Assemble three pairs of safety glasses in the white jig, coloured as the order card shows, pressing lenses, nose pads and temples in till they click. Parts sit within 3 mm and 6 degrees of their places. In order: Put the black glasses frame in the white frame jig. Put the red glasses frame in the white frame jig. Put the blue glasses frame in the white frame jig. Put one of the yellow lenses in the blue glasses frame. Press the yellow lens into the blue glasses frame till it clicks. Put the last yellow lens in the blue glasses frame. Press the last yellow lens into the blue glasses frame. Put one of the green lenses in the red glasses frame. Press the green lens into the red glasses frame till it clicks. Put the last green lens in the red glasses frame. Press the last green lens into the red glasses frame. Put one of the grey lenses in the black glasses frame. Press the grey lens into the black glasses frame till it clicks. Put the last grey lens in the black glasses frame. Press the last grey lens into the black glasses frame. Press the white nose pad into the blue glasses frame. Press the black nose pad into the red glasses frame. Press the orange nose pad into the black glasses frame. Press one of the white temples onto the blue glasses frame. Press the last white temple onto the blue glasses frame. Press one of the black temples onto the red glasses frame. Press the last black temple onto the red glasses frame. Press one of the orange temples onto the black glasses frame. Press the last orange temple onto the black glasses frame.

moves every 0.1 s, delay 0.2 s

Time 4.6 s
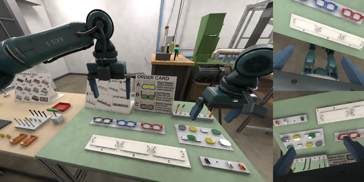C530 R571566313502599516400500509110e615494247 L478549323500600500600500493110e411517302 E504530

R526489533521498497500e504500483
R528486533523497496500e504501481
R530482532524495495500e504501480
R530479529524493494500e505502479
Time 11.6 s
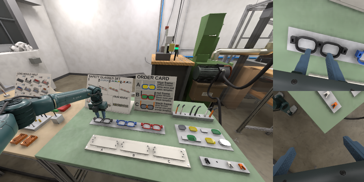C530 R631593269500600500561500579110e626529195 L438624370500600500599500484036e405553304 E504530

L500509500
L500506500
L500503500
L500501500
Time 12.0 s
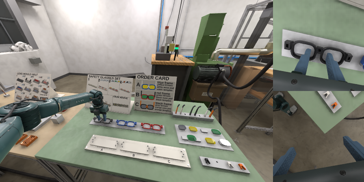C530 R631593269500600500561500579110e626529195 L438631370500600500599500484036e407556305 E504530

L500500500500500500478
L500500500
hold
hold
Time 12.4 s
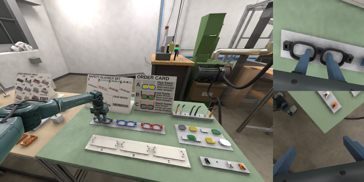C530 R631593269500600500561500579110e626529195 L438632370500600500599500484034e407557305 E504530

hold
hold
L500495500
L502489499
L513482494
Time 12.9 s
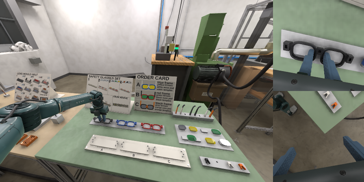C530 R631593269500600500561500579110e627529195 L438632370500600500599500484023e407557305 E504530

L526480487
L539484480
L546490476e507493505
L549496475e513494508
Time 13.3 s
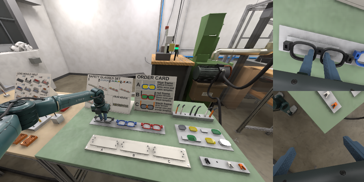C530 R631593269500600500561500579110e627529195 L443626367500600500599500484023e406553305 E504530

L550498475
L550500475
L551500475
L551500474
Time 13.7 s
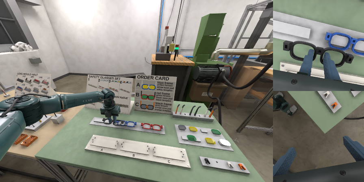C530 R631593269500600500561500579110e626529195 L463623357499600500599501484023e411551307 E504530

L549500474
L550500474
L550501475
L550500475500501499500
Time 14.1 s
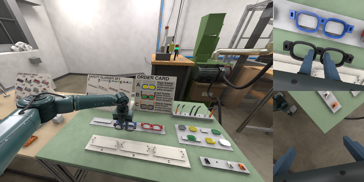C530 R631593269500600500561500579110e627529195 L484623347499600500599501484023e421552311 E504530

L550500474
L550500474
L549500475
L550500475
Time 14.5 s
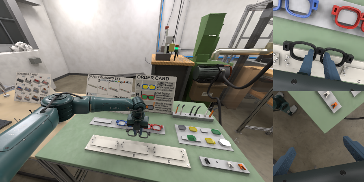C530 R631593269500600500561500579110e627529195 L505623336500600500599500484023e435554314 E504530

L550501475
L549503475
L547504476
L537507481
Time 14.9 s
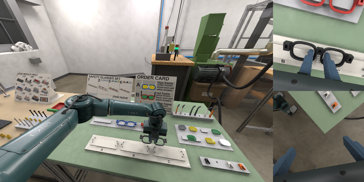C530 R631593269500600500561500579110e626529195 L526624326500600500599500484023e454555314 E504530

L526509487500500499500
L513507493
L504502498
hold
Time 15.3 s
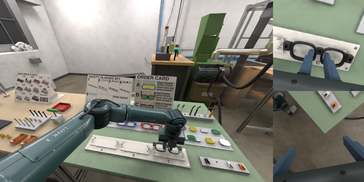C530 R631593269500600500561500579110e626529195 L542627317500600500599500484023e469558310 E504530

hold
L499505496
L498510493500499500500
L498511494
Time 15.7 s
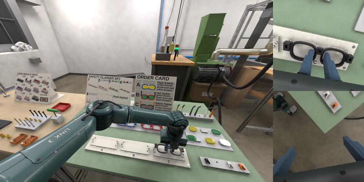C530 R631593269500600500561500579110e627529195 L543627317501600500599499484023e470558310 E504530

L499508498
L500506500
L500504500
L500503500
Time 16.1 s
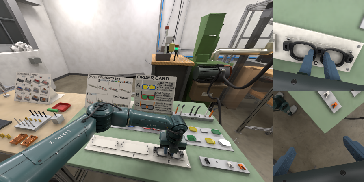C530 R631593269500600500561500579110e627529195 L543631315501600500599500485023e470560310 E504530

L500502500500500500515
L500501500500500501509
hold
L500500500500500500500
